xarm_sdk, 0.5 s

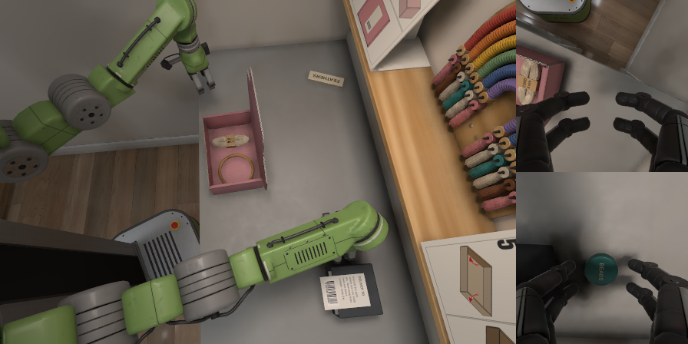R 665 -284 37, 5 -2 -100, 32 95 0, 69, tips 19 -43 146, 18 43 147, -18 43 146, -18 -42 147. L 537 329 119, 0 0 -100, 0 100 0, 30, tips 19 23 130, 18 -23 130, -18 -23 130, -18 23 131. Base. Camera 450 -261 799, 14 32 -94, 88 -47 -2
right.set_servo_cartesian([665.1, -283.9, 36.5, 179.8, 3.1, 161.1])
right.set_gripper_position(468)
right.move_thumb(18.5, -42.5, 146.2)
right.move_index(18.4, 43.0, 146.7)
right.move_middle(-18.4, 42.7, 146.5)
right.move_ring(-18.4, -42.4, 146.8)
left.set_servo_cartesian([537.4, 328.6, 118.6, -179.8, 0.0, 179.8])
left.set_gripper_position(202)
left.move_thumb(18.9, 23.1, 130.4)
left.move_index(18.4, -22.8, 130.4)
left.move_middle(-18.4, -22.7, 130.4)
left.move_ring(-18.4, 22.9, 130.9)
base.move(0.0, 0.0, 0.0)

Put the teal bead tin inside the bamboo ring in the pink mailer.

right.set_servo_cartesian([667.0, -281.2, 14.4, 179.9, 3.3, 161.1])
right.set_gripper_position(472)
right.move_thumb(18.5, -42.7, 146.2)
right.move_index(18.4, 43.3, 146.7)
right.move_middle(-18.4, 43.0, 146.5)
right.move_ring(-18.4, -42.7, 146.8)
left.set_servo_cartesian([537.8, 328.7, 118.3, -179.8, 0.0, 179.8])
left.set_gripper_position(201)
left.move_index(18.4, -22.3, 130.2)
left.move_middle(-18.4, -22.2, 130.2)
left.move_ring(-18.4, 23.1, 130.9)
